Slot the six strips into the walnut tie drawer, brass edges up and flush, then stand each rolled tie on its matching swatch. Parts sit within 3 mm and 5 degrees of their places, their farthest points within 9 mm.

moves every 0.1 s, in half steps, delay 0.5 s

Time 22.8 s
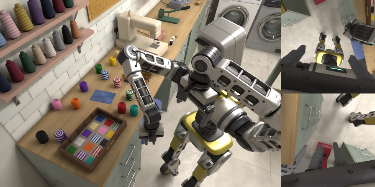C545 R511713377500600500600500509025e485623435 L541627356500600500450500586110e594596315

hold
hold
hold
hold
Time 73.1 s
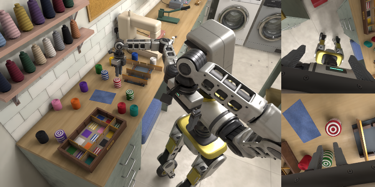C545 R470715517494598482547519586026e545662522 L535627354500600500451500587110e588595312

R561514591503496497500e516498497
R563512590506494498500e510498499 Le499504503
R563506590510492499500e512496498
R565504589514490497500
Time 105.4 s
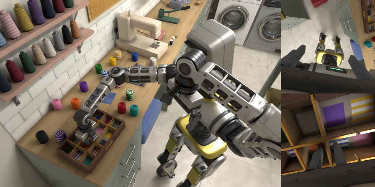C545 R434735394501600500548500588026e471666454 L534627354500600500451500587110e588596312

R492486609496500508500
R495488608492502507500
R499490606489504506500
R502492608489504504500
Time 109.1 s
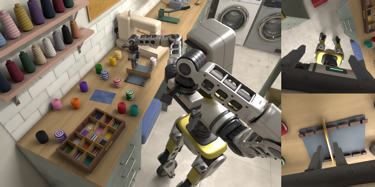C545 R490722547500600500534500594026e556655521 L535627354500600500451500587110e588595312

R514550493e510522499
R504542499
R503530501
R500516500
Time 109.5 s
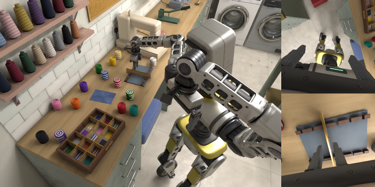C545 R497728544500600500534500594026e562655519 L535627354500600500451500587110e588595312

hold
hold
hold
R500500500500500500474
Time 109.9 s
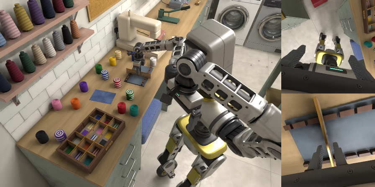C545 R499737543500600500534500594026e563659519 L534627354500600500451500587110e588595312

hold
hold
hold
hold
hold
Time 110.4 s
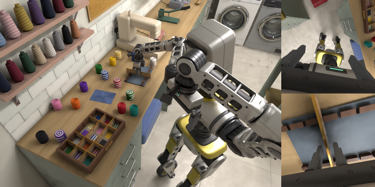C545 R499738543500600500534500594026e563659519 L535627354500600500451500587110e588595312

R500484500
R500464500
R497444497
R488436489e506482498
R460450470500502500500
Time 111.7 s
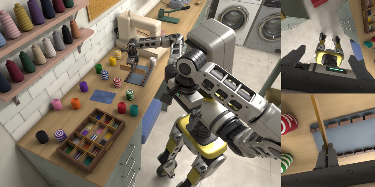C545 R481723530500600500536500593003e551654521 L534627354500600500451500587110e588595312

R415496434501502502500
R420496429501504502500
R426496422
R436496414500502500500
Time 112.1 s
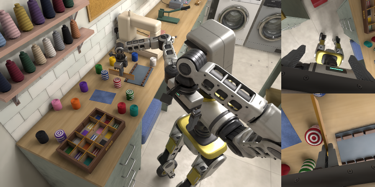C545 R462722516501600500538500593003e532656520 L535627354500600500451500587110e588595312

R445496409500504500500
R459498402
R472498397501502502500
R486498395499504503500
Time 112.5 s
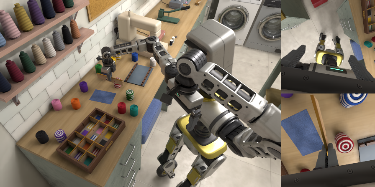C545 R444721500500600500540500592003e514658515 L534627354500600500451500587110e588595312

R496498393498504501500
R507500392
R513500392500502500500
R514500394500504500500e461500461
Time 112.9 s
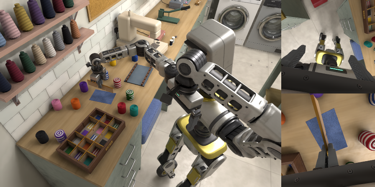C545 R435721482501600500542500591003e500660507 L534627354500600500451500587110e588595312

R514500394e459494455
R514498394500502500500e459498449
R515498393500502500500
R515500393498504501500
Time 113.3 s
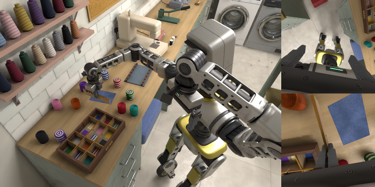C545 R435721458500600500544500590003e492661499 L534627354500600500451500587110e588595312

R514500395
R512500407500502500500
R511502422500502500500
R507512449
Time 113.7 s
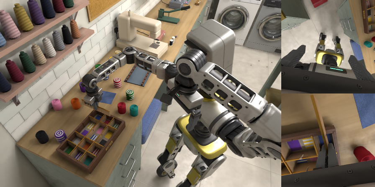C545 R438720435500600500546500589003e483661488 L534627354500600500451500587110e588596312

R501520474
R501516491
hold
hold
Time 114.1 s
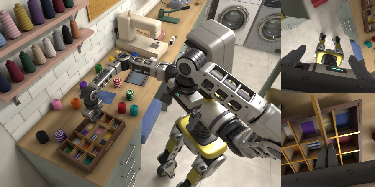C545 R441721411500600500548500588003e476662474 L534627354500600500451500587110e588595312

hold
R498502501
R498506501
R498510501
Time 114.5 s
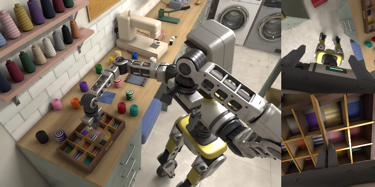C545 R441724408500600500548500588003e475664472 L534627354500600500451500587110e588595312

R498512501499500498500
R500512500
R500510500
R500510500
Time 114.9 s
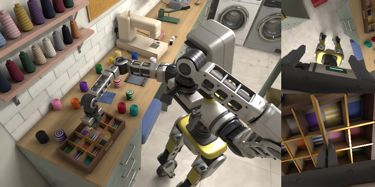C545 R441724408500600500548500588003e475664472 L534627354500600500451500587110e588596312

R500512500
R500514500
R500514500
R500514500
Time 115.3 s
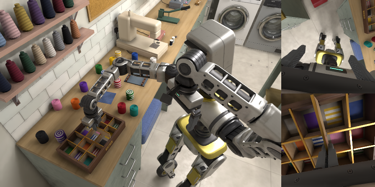C545 R441727408501600499548500588003e475665471 L535627354500600500451500587110e588596312

R500512500
R500512500
R500514500
R500514500
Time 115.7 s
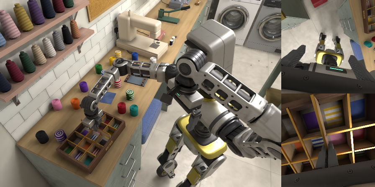C545 R441729408501600499548500588003e475666471 L535627354500600500451500587110e588596312

R500514500
R500512500
R500512500
R500514500
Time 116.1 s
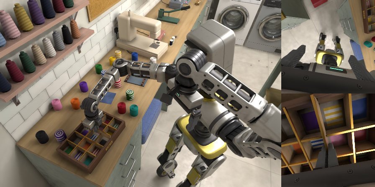C545 R441732408501600499548500588003e475667471 L535627354500600500451500587110e588596312

R500514500
R500512500
R500512500
R500514500
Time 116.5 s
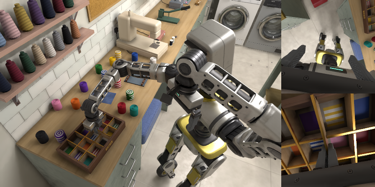C545 R441734408501600499548500588003e475668471 L535627354500600500451500587110e588596312

R500514500
R500512500
hold
hold
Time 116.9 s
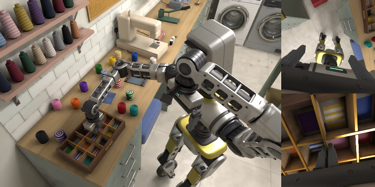C545 R441736408501600499548500588003e475669471 L535627354500600500451500587110e588596312

R500506500500500500523
R500500500
hold
hold
hold
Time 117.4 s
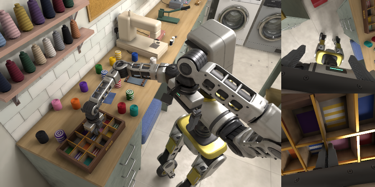C545 R441737408501600499548500588003e475669470 L535627354500600500451500587110e588595312

hold
hold
hold
R500482500500500500540
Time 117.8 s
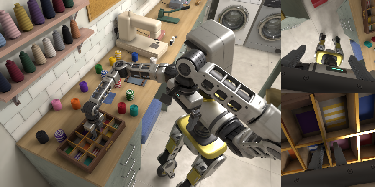C545 R441737408501600499548500588026e475669471 L534627354500600500451500587110e588596312

R500466500500500500540
R503454508500494500538
R507452514500484500500
R512466521500474500500
R516488528502468499500
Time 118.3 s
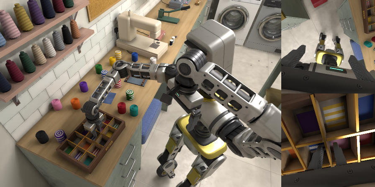C545 R441736408501600499548500588034e475669471 L534627354500600500451500587110e588596312

R517496530500464500500e513490531
R518498532500462500500e513486531
R518498532500462500500e516494533
R518498532500464500500e514496529
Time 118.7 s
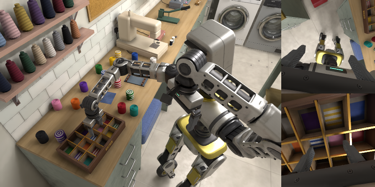C545 R442727410500600499541501591072e476665475 L535627354500600500451500587110e588596312

R517496530500464500500e518496532
R518496532499464498500
R518496532499464498500
R518496532500464500500
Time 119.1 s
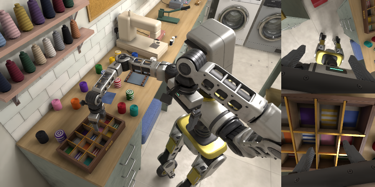C545 R446726417500600500514500599072e479663482 L535627354500600500451500587110e588595312

R517496530500464500500
R517496530502464499500
R518496532502462499500
R518496532500462500500
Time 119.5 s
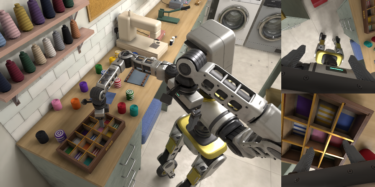C545 R450725425501600499483501599072e483663489 L535627354500600500451500587110e588595312

R517498530500464500500
R517498530500464500500
R518496532500464500500
R518496532500464500500
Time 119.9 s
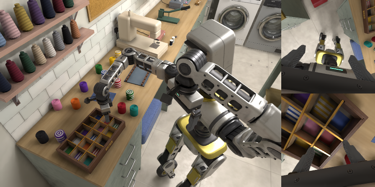C545 R454724430501600500460500591072e488662495 L535627354500600500451500587110e588595312

R518496532499464498500
R517496530499462498500
R517496530500462500500
R518496532500464500500
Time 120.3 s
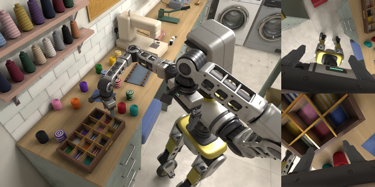C545 R457723437500600500436500577072e493661501 L534627354500600500451500587110e588595312

R518496532500464500500
R517496530500464500500
R517496530500464500500
R518496532500462500500
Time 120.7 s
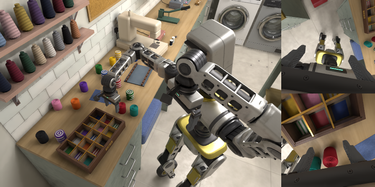C545 R461722444501600499417501555072e500660506 L534627354500600500451500587110e588595312

R518496532502462499500
R518498532502464499500
R518498532500464500500
R517496530500464500500e536498517
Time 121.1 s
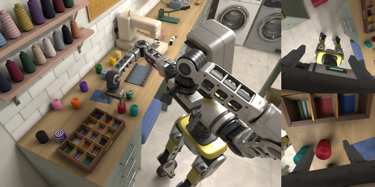C545 R465721451500600499405500531072e507659511 L535627354500600500451500587110e588595312

R517496530500464500500e533502516
R518496532499462498500e537502515
R518496532499462498500
R518496532500464500500
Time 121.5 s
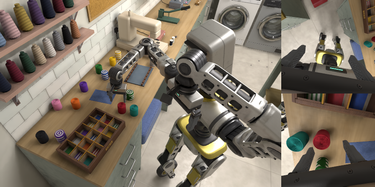C545 R470721459500600500400500499072e514658515 L534627354500600500451500587110e588595312

R517496530500464500500
R518496532500464500500
R518496532500462500500
R517496530500462500500
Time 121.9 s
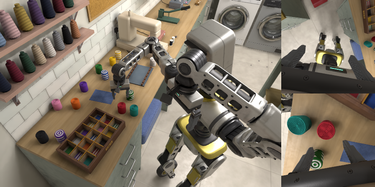C545 R473720466500600500404500471072e522658518 L535627354500600500451500587110e588595312

R517496530502464499500
R518496532502464499500e535502505
R518496532500464500500
R517496530500464500500
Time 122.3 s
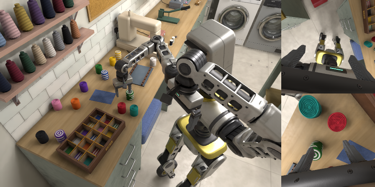C545 R477719472500600499414500449072e531656520 L534627354500600500451500587110e588595312

R516498526500468500500
R512500523500472500500
R508510516500482500500
R505520509500490500500
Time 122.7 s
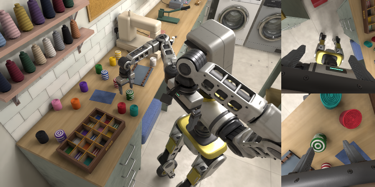C545 R481718479500600500431500427072e539656521 L534627354500600500451500587110e588596312

hold
R500504500
hold
hold
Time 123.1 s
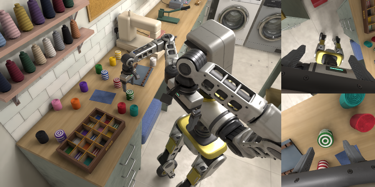C545 R484718484500600500450500413072e545655521 L535627354500600500451500587110e588596312

R500516500
R501532502
R499546503e489508500
R499554503
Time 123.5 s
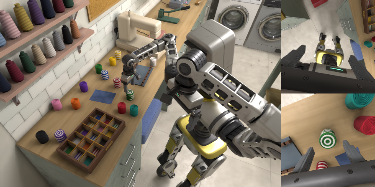C545 R484720485500600500452500412072e545655521 L535627354500600500451500587110e588596312

R500546500500500500500
R500532500
R500518500
hold
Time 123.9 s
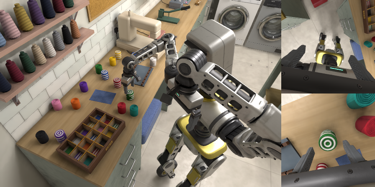C545 R484728485500600500452500412072e544655521 L535627354500600500451500587110e588596312

hold
hold
R500500500500498500464
R500500500500496500500
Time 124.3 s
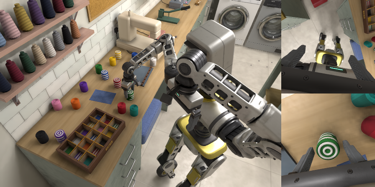C545 R484734485500600500452500412072e542655521 L534627354500600500451500587110e588596312

hold
hold
hold
hold
R500482500
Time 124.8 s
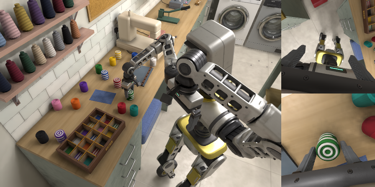C545 R484734485500600500453500412037e542655521 L535627354500600500451500587110e588596312

R499464498
R490450484500508500500
R478444467500518500500e471510497
R465450449500526500500e448516497
R457458437500534500500
R456462429500538500500
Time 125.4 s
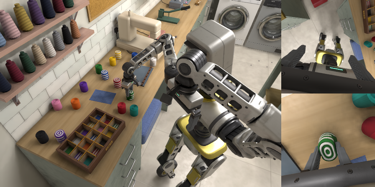C545 R484730485500600500453500412037e543655521 L534627354500600500451500587110e588596312

R459466425500538500500
R465470425500538500500
R469474424500538500500
R477478421500538500500
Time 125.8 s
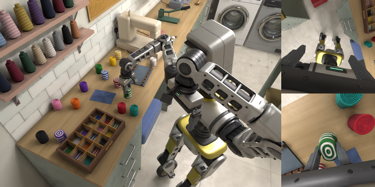C545 R477720475500600500438500422037e532657520 L535627354500600500451500587110e588595312

R480482420500538500500
R487486420501538502500
R492490418499538503500
R496494415498538501500
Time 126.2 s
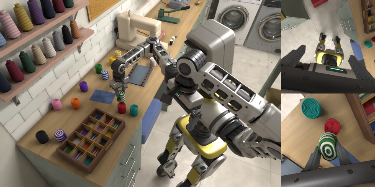C545 R470713460500600500420500440037e514658515 L534627354500600500451500587110e588595312

R500496415500538500500
R503500423500534500500
R503502435498528501500e458496453
R503512459498520501500
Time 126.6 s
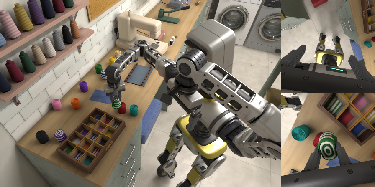C545 R466710441500600500405500468037e498659505 L534627354500600500451500587110e588595312

R503518478500510500500
R501516491500504500500
hold
hold
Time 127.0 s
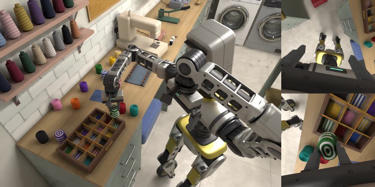C545 R466709425500600500400501490037e486659493 L534627354500600500451500587110e588595312

hold
hold
R500512500
R500526500
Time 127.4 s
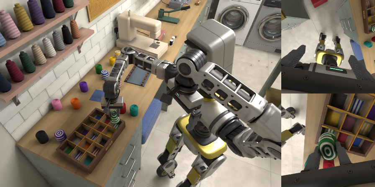C545 R466712421500600500400500498037e484660490 L534627354500600500451500587110e588595312

R501540502
R500546500
R500550500
R500548500
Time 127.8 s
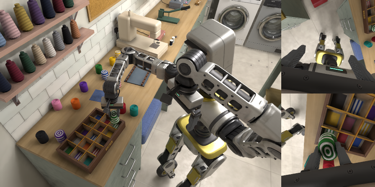C545 R466714421500600500400500498037e484660490 L535627354500600500451500587110e588595312

R500538500
R500528500
R500514500
hold
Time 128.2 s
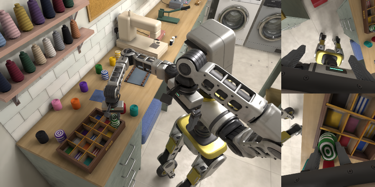C545 R466724421500600500400500498037e484663490 L534627354500600500451500587110e588595312

R500500500
hold
R500500500500500500513
hold
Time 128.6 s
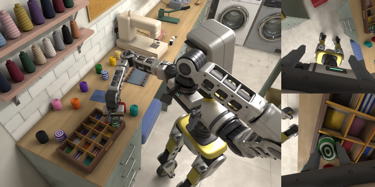C545 R466729421500600500400500498037e484665490 L534627354500600500451500587110e588595312

hold
hold
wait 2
R500484500500500500523
R501468504
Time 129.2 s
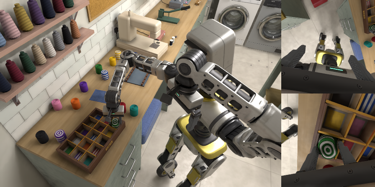C545 R466729421500600500400500498050e484665490 L535627354500600500451500587110e588595312

R498458520
R497458541
R495472572
R493488594
R494496604
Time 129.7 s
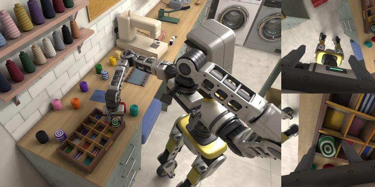C545 R467725422500600500400500498073e485664491 L534627354500600500451500587110e588595312

R494498604
R494498604
R492498604
R492498604e568494538
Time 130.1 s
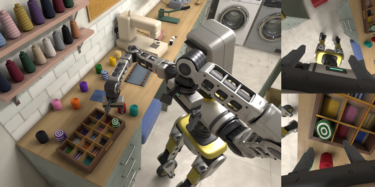C545 R465720435500600500400500498073e494661501 L534627354500600500451500587110e588595312

R492498604e564500531
R494496604
R494496604
R492496604
